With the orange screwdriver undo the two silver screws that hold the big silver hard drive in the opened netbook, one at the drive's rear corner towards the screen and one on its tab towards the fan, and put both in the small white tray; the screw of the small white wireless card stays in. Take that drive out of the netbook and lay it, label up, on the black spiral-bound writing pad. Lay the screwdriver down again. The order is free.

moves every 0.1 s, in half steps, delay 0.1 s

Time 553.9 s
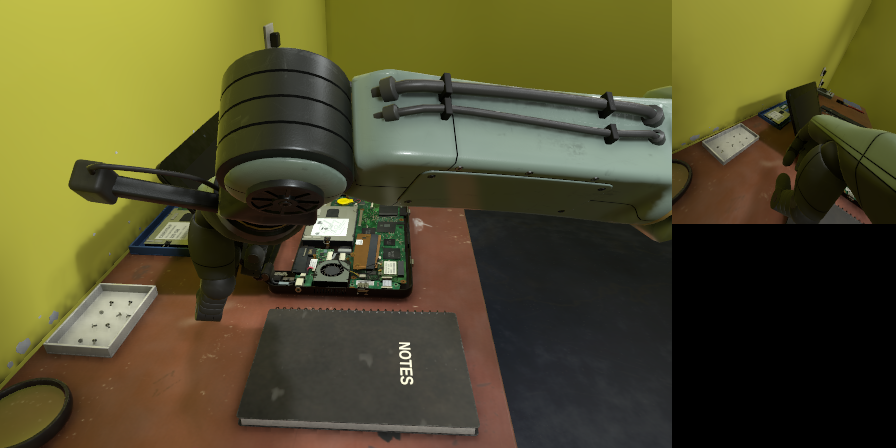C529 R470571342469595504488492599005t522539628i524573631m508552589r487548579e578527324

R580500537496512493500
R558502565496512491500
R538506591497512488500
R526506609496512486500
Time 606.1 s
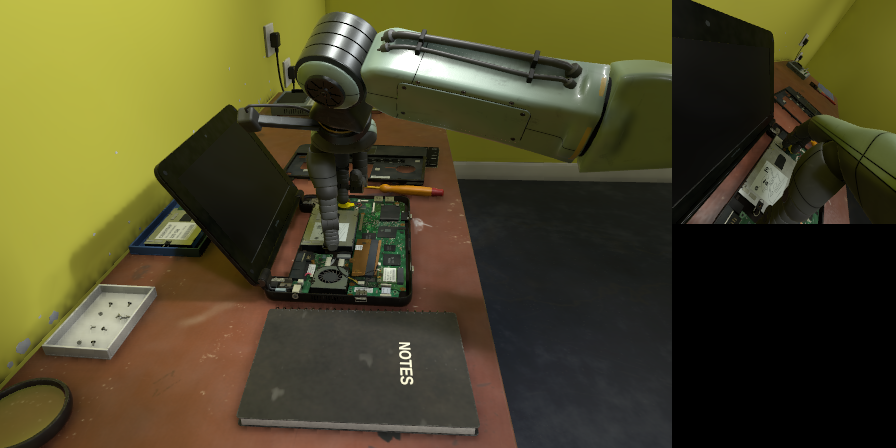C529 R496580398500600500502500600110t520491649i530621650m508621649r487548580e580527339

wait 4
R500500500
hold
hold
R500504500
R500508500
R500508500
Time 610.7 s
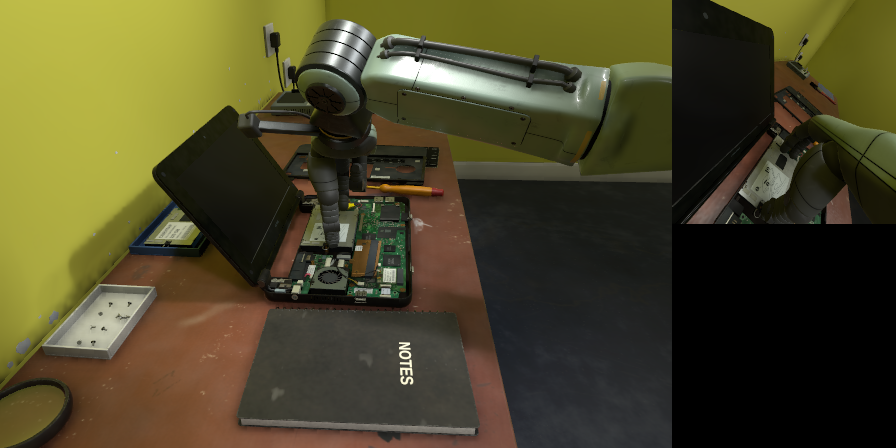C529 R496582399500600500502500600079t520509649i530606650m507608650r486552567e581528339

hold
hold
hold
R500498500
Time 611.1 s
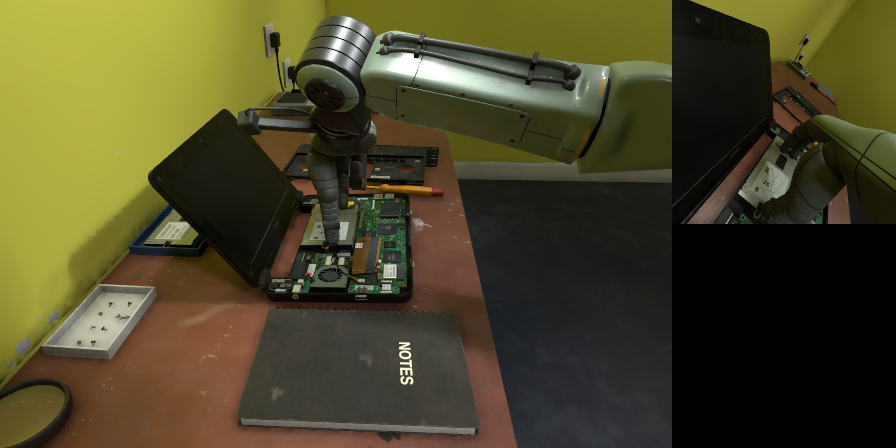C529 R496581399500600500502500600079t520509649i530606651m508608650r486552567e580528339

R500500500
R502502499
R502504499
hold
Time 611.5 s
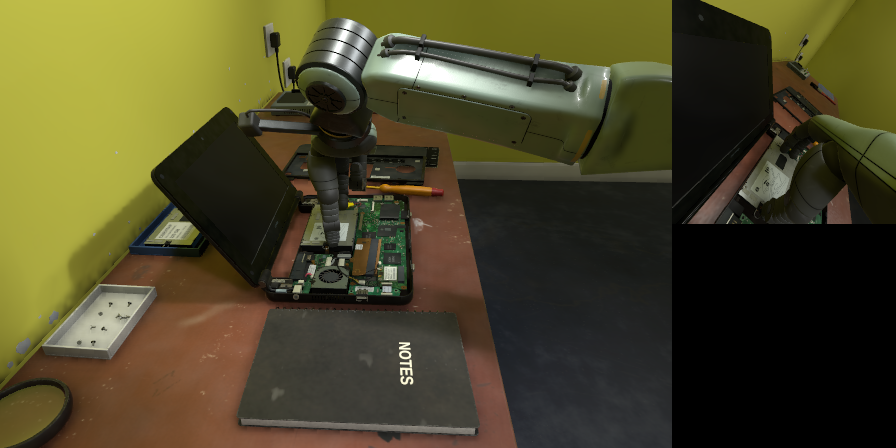C529 R496582399500600501502499600079t519509649i530606651m508608650r486552567e581528339

R500502500
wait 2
Rt502529497i500486499m500485498r501499501
R500500500t501516499i500492500m500491499r501498505
R500498500t501499500i500502500m501500500r501497510
R500494500t500489500i500508500m500506500r500499509
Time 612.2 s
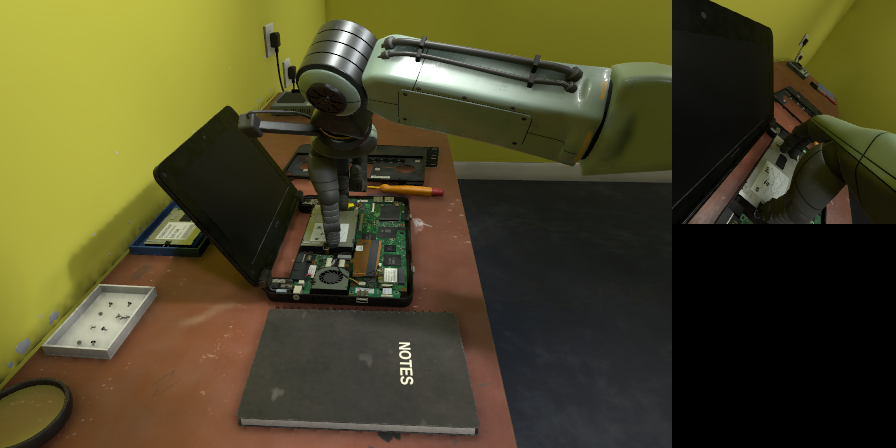C529 R496582399500600501502499600079t519509649i530606650m508608650r487550570e581528339

R499494498502500499500t500484499i500512499m500511499r500499507
R499496496504502499500t500482499i500514500m500514500r500499504
R498498494504504499500t500487498i500508500m500512500r500499502
R499498496504504499500i500503500m500508500
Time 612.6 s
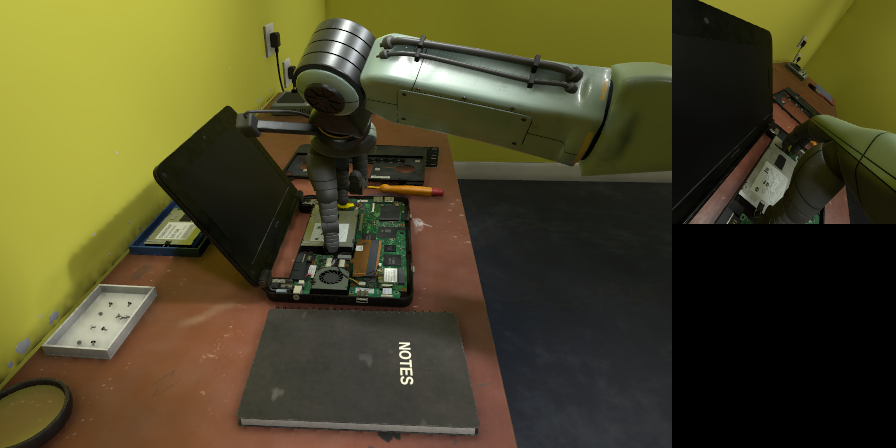C529 R496581398500600502503498600111t519491648i530621650m508620650r487548579e581528338

Ri500503499
hold
hold
hold
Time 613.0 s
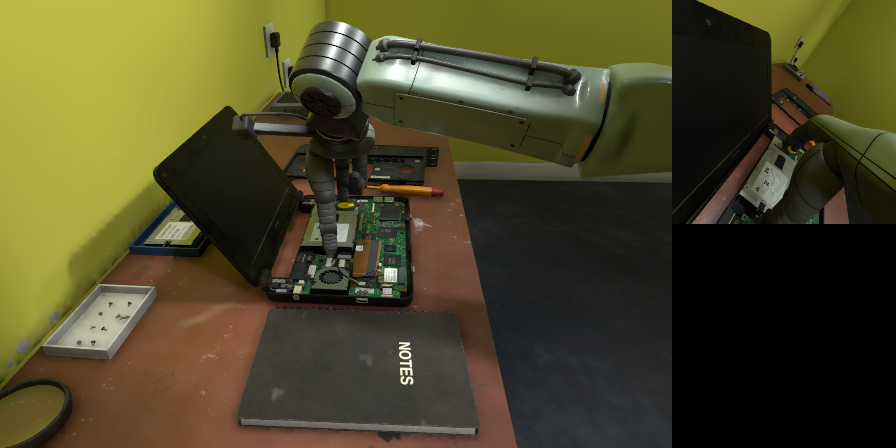C529 R496581398501600504505496600115t519487647i530624650m508626650r487548580e580527338

hold
R500502500
R499506498502500501500
R499510498504500501500
R499512498504500499500
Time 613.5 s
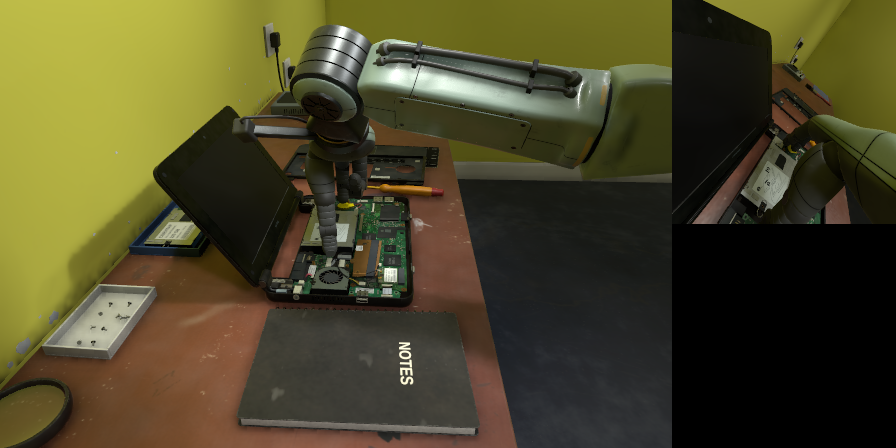C529 R496581398500600505504495600115t519487647i530625649m508626650r487548580e580527338

R500510500
R500508500502500499500
R502510499
R502510499502500499500
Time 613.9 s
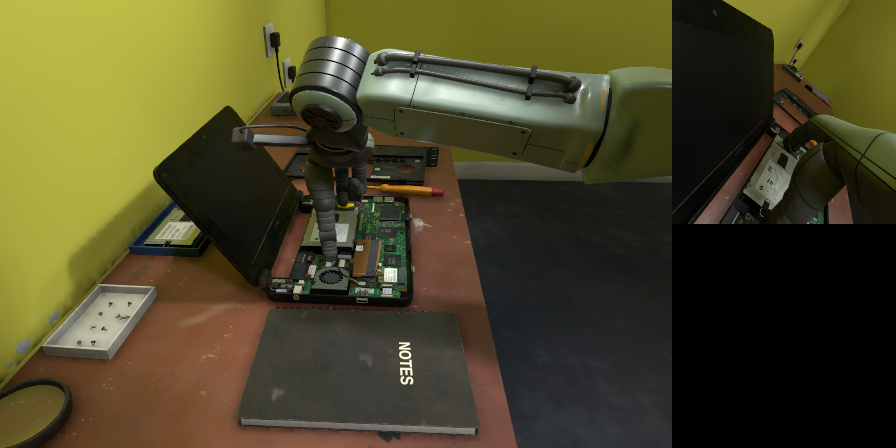C529 R495583398501600506505494600115t519486647i530625649m508626650r487548580e580527338

Rt501502501
R501508498504500499500
Rt502502501
Rt501507502i500499500m500498500
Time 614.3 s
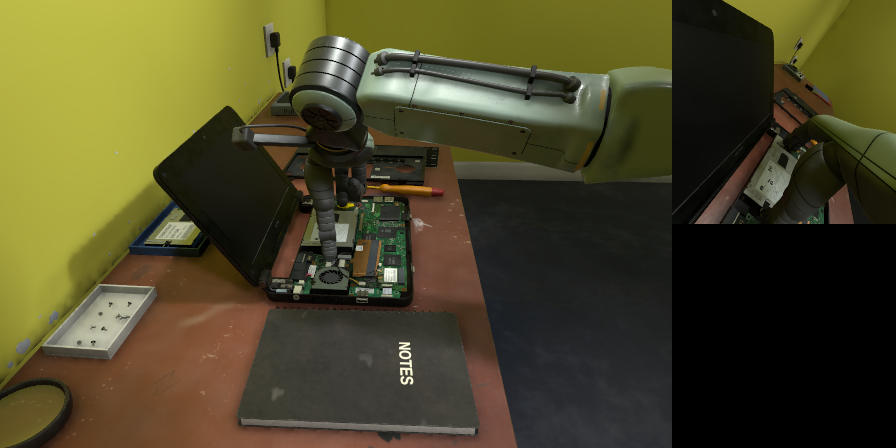C529 R495583398500600506505494600115t519486647i530625649m508626650r487548580e580527338

R504510499t501510501i500495500m500494500
Rt501512501i500492500m500491500
Rt501513501i501493499m500490500
Rt501516502i501502499m500489500
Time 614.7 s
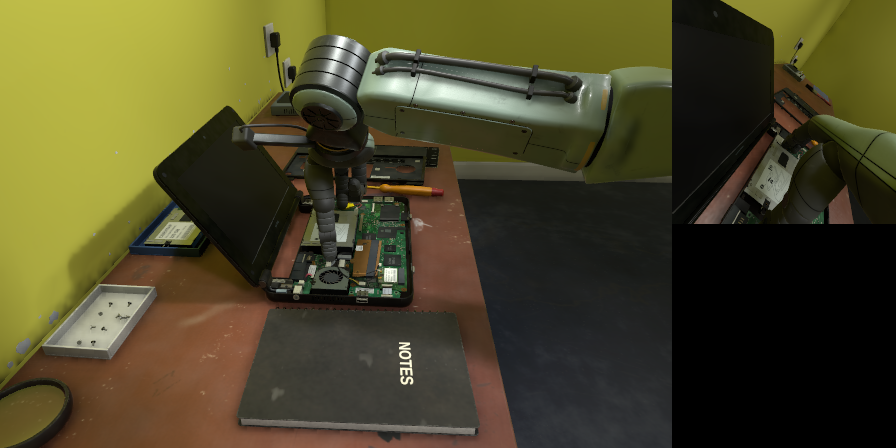C529 R495583397500600505504495600110t519489647i530617651m508619650r487548580e580527338

Rt501516501i500507499m500489500
Rt500515501m500489500
R503512503t500515501m500499500
Rt500515501i500501500
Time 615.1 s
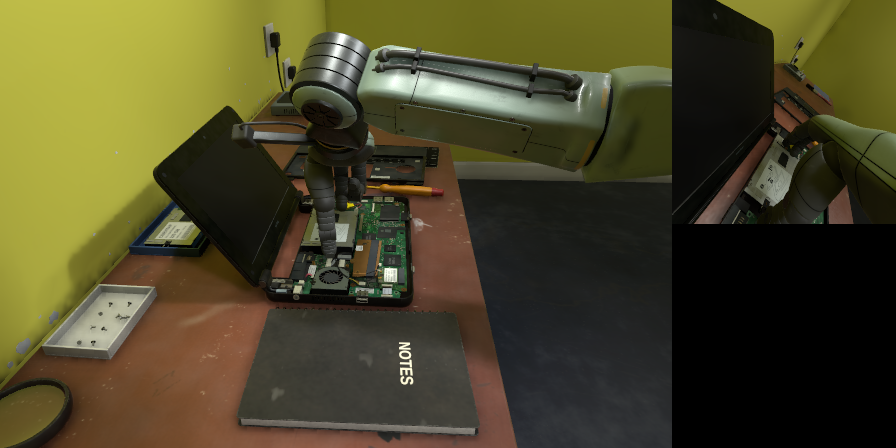C529 R495582397500600505504495600103t519496648i531623650m508613650r487548580e580527338

Rt500515501m500501500
Rt501515501
Rt501515501
Rt501515501
hold
Rt501515501
hold
Rt501508501i500499500
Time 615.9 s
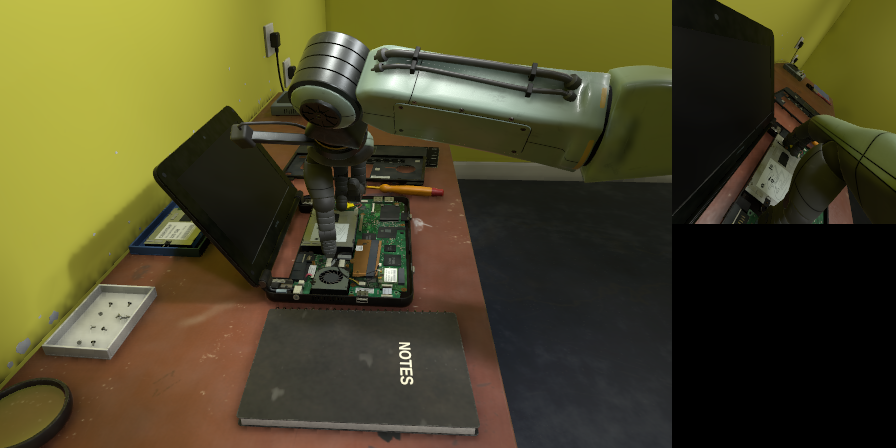C529 R495582397500600505505495600103t519497648i531623650m508614650r487548580e580527338

Ri500497501m500498500r500500499
Rt501512501i500495501m500496500r500500497
Rt501515501i500495501m500495500r500500496
hold
R505512503r500500496
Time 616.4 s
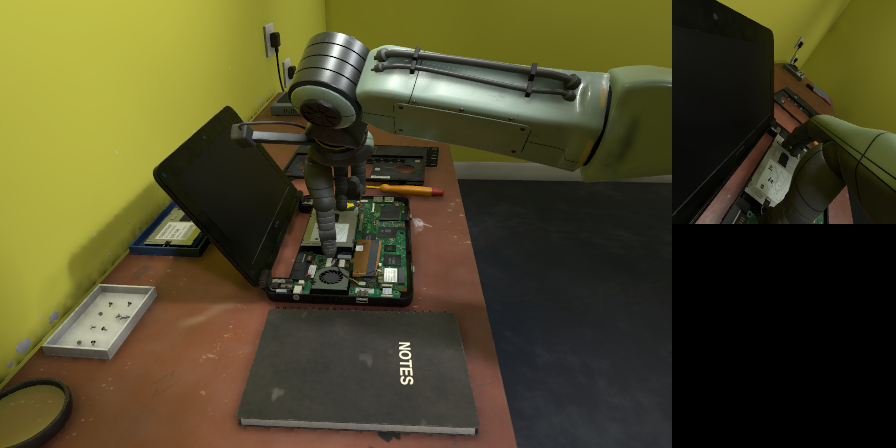C529 R495582397500600505505495600100t519496648i530618651m508613650r487548576e580527338

hold
Rr500500497
R503512503i500499500r500501497
Rt502512501m500495500r500501497
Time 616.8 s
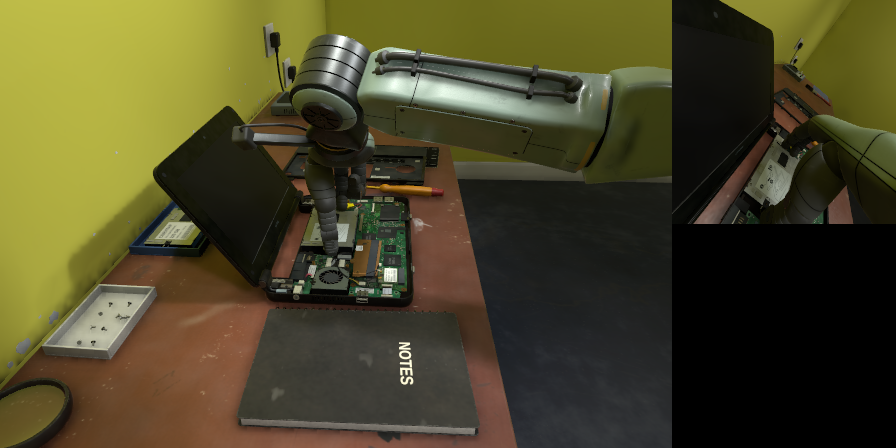C529 R495583397500600506504494600095t518501648i530617651m508612650r487548573e580528338

Rr500501497
Rr500501497
hold
hold
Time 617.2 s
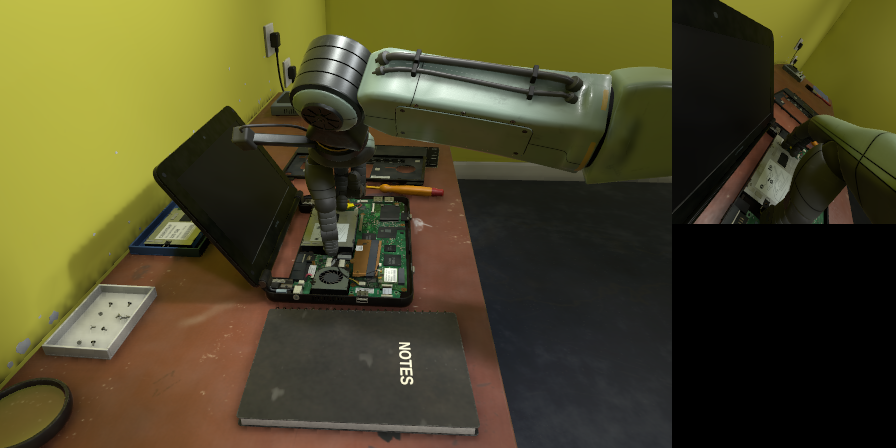C529 R495583397500600506504494600095t518501648i530617651m508612650r487550569e580527338

R503504503t502511501i500499500m500496500r500501500
R503496503t502506501i500498500m500498500r500499505
R502488501t501500501i500498499m500501500r500497508
R502484501502502501500t502495500m500503500r500497509
R513488501499512504500t501493500m500504500r500500507
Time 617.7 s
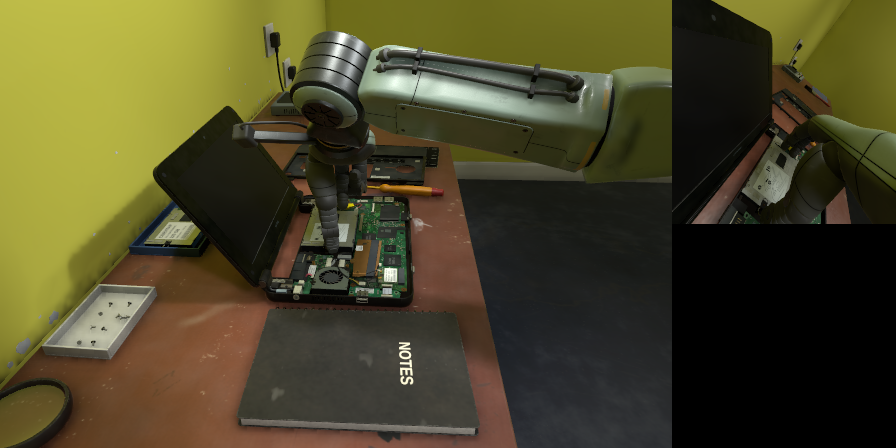C529 R496581398501600507504493600090t519504649i530615651m508611650r487549572e581528337

R523492502494522508500
R527496501492526510500t500498500r500501502
R527500501492526510500m500501500
R516508500495516505500
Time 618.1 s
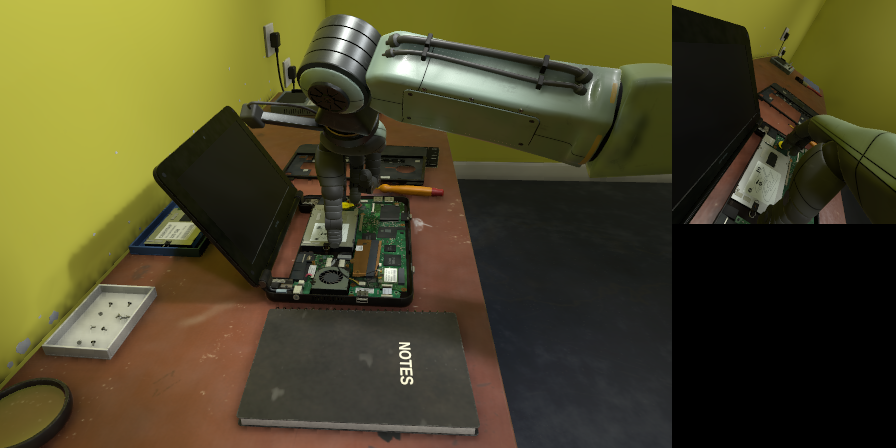C529 R500579398496600503518497598099t519497649i530614650m508614650r487549579e582528337

R506514500
R500512500
R500508500
R500504500
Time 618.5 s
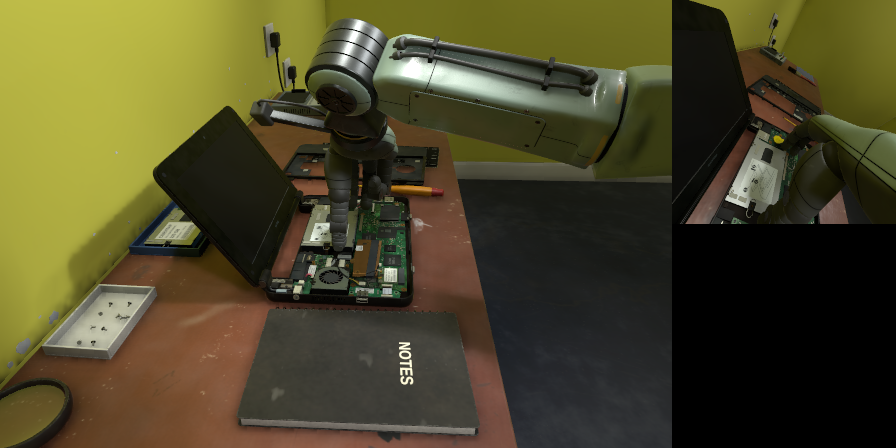C529 R502581398493600502525500597099t519497649i530614650m508615650r487548579e583528337

hold
hold
R498500501
R496502501t500501500i500498500m500498500
Rt500505500i500495500m500495500
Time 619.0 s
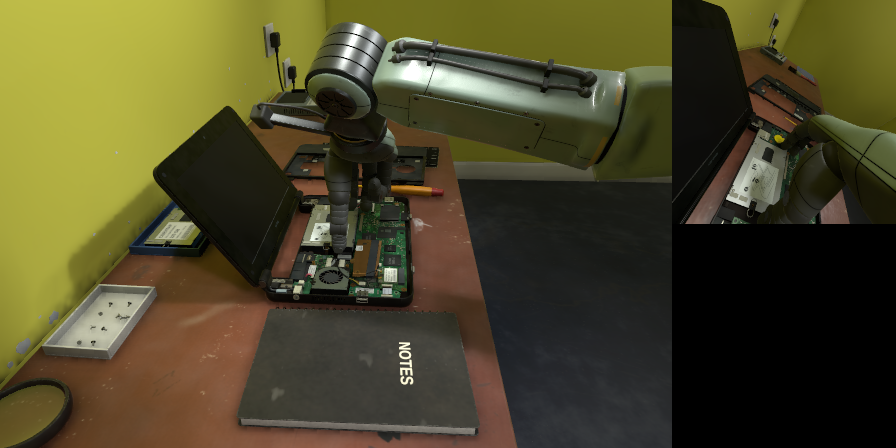C529 R502582398493600502525500597099t519497649i530614650m508615650r487548579e583528337

Rt500508500i500492500m500491500
Rt500510500i500490500m500490500
Rt500499500i500489500m500489500
Ri500489500m500489500
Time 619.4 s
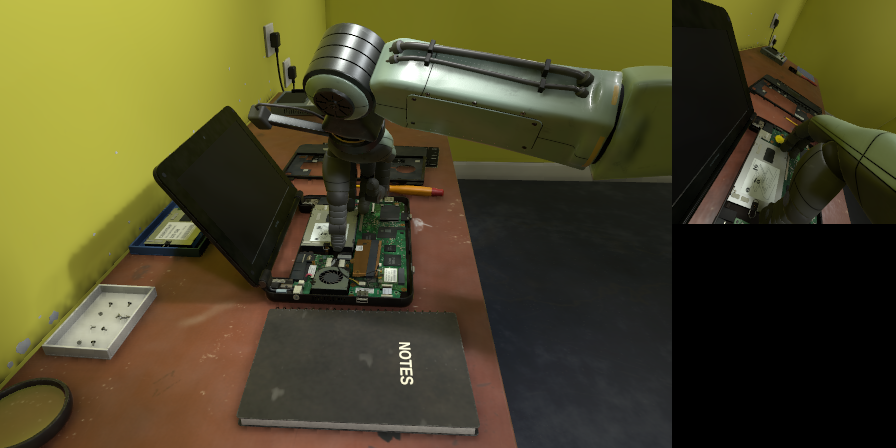C529 R501582398493600502525500597084t520504649i530607650m508606650r487548579e583528338

Rt500505500i500498500m500499500
Rt500512500i500496500m500501499r500500497
Rt500516500i500495500m500501499r500500496
hold
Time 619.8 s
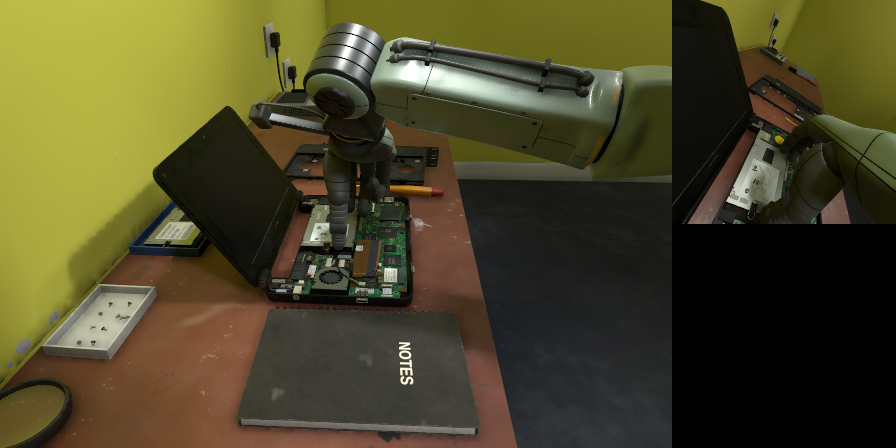C529 R501582398493600502525500597077t519507649i531604650m508600650r487548579e583528338

Rr500500497
Rr500500497
Rr500500497
Rr500501497
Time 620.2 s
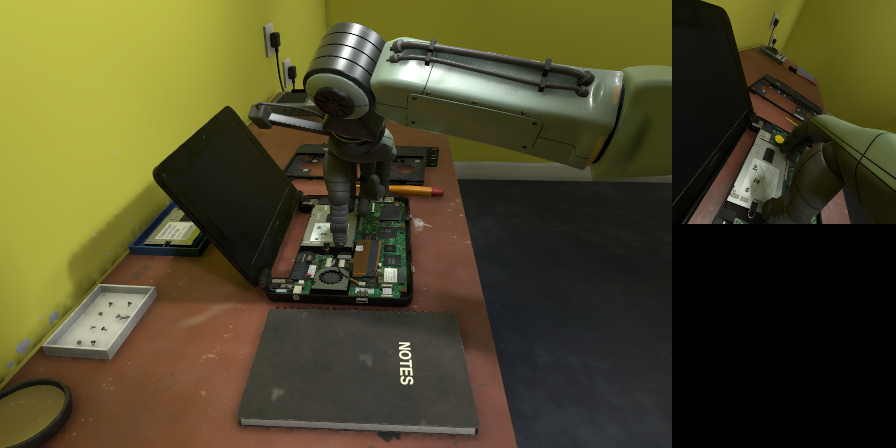C529 R501582398493600502525500597073t520510649i531605650m508599649r487549574e583528338

Rr500501497
Rr500501497
R502504499499500504500r500501497
R502506499500500508500
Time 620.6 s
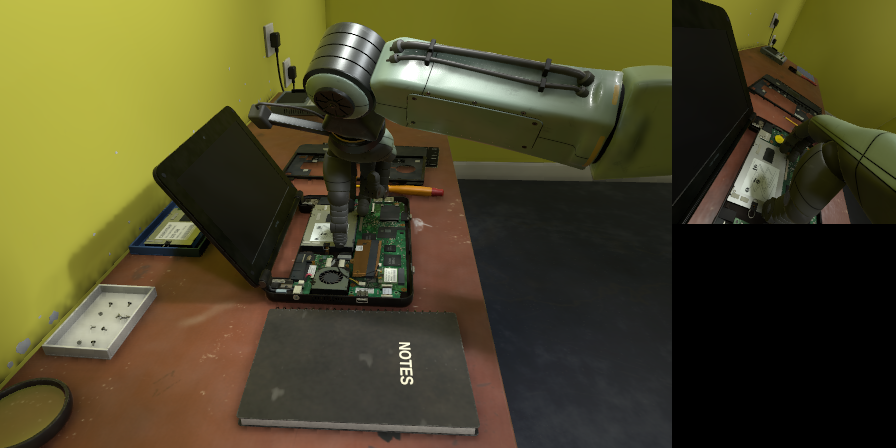C529 R501582398493600502525500597073t519510649i531605650m508599649r487550570e583528338

R502506499503500510500
R502506499502500508500r499502499
R502506499499498504500
hold
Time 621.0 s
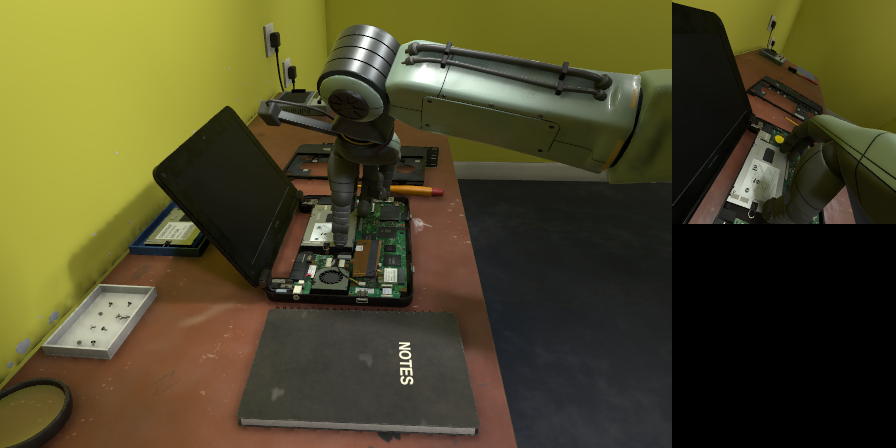C529 R501582398487599502526501597073t519511649i531605650m508599649r487551568e586529337

R500506500500500500500
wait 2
Rt501511500i499492500m500498500r500499500
Rt501523498i499486500m500493499r500499501
R500506500500500500500t502529497i498483500m499490499
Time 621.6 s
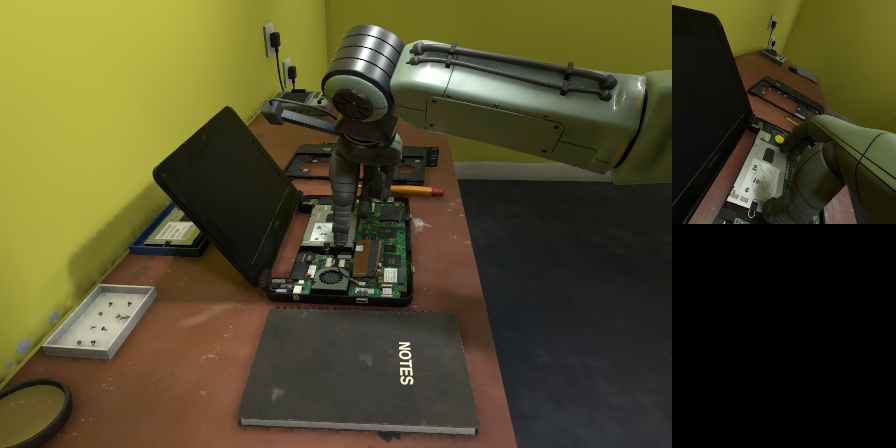C529 R502582398486599502525501597072t519511649i531605650m508599649r486552568e587529336

R502506499502500506500t502529496r501500500
R502506501503500510500
Ri499481499
R501506504501500502500t502525497i499482499m501500500
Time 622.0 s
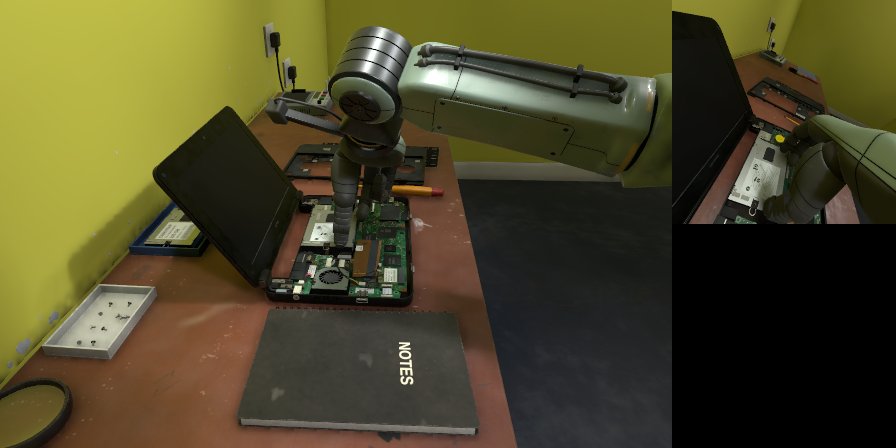C529 R501582397482598503525502597066t519513649i531607650m507590648r487551568e589530336

Rt502522497i499483499m501501500
Rt502519498i499484499m501503500
R501506504501500502500t501516499i499486500m500504501
R502506501500500508500t501514499i499487500m500505501
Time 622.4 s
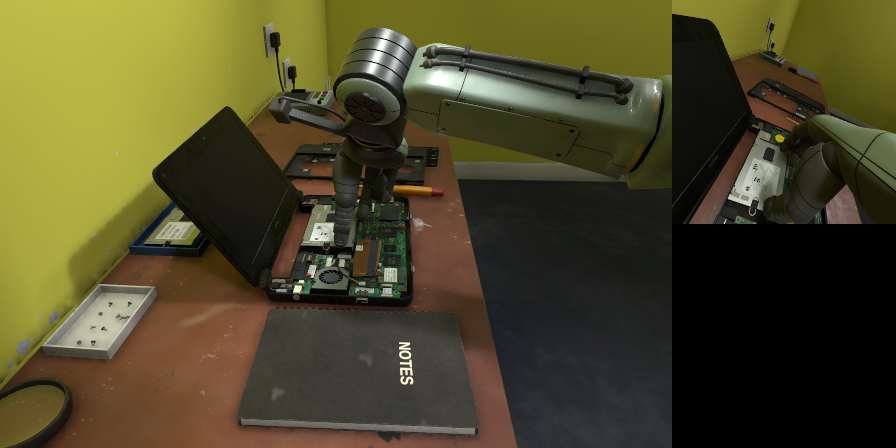C529 R502582397481598503525502597067t519513649i531607650m508590648r487551568e589530335

R502506499502500514500t501513499i499488500m500504501
R502506499501500512500
Rt501515499i499487500m500502501
Rt501517499i499486500m500500501
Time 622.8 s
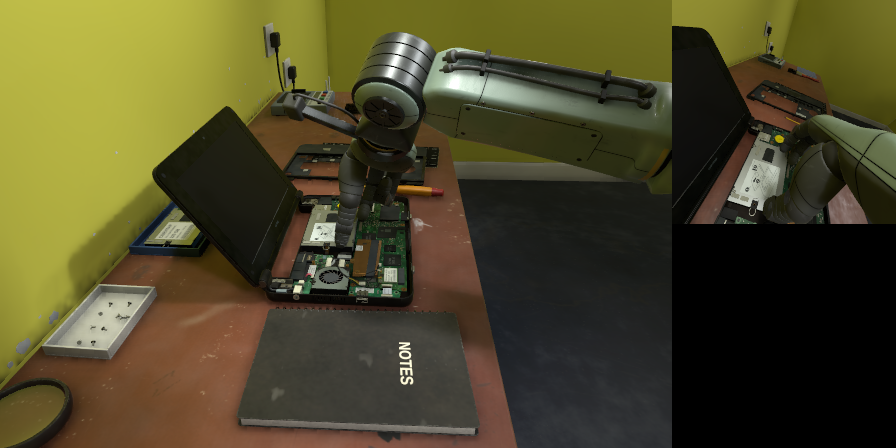C529 R502582397474596504525503597068t519513649i531607650m508593648r487551568e593530334

Rt501518499i499485500
R501506502501498502500
R501506502500498506500t502519498
R502504499499500511500t501521498i499484500m500499501
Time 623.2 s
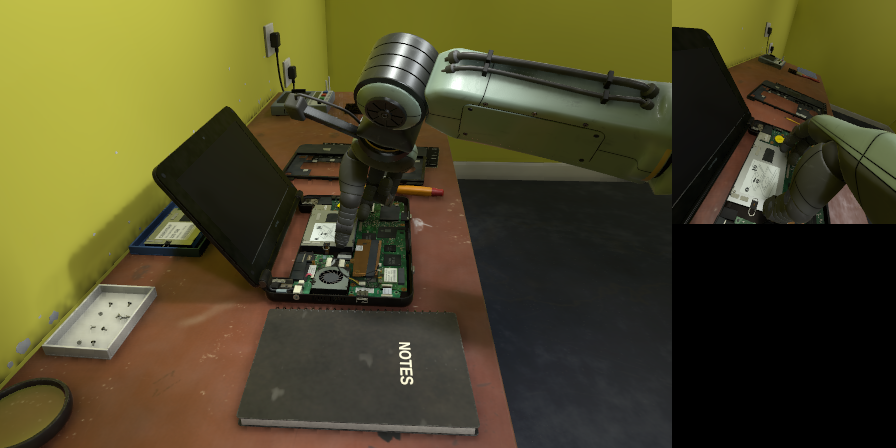C529 R502582397473596504525503597068t519513649i531606650m508592648r487551568e594530334

R500504500500500508500
Rt501522497
Rt502523497i498483499m500498500
R498504501499500502500t502524497
hold
R501504502500500508500t502523497m500498501
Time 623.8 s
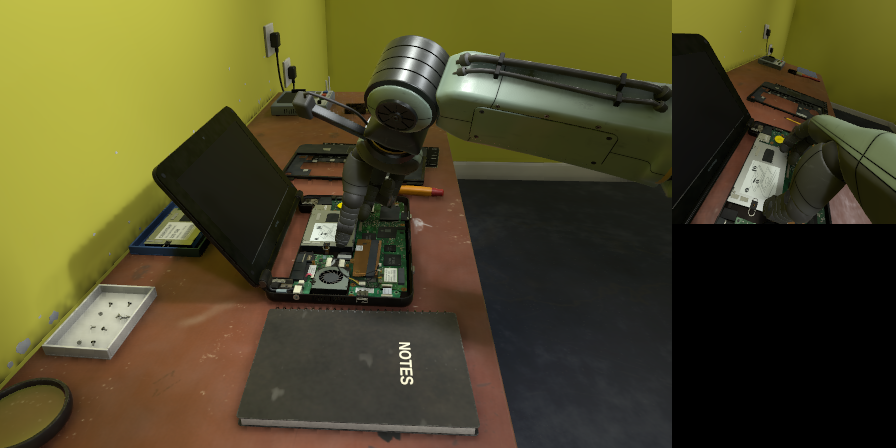C529 R502582397469595504525503597068t519513649i531607650m508593647r487551568e596531333

R502506501499500513500
hold
Rt502522497i499484499m500499501
Rt502520498m500500501
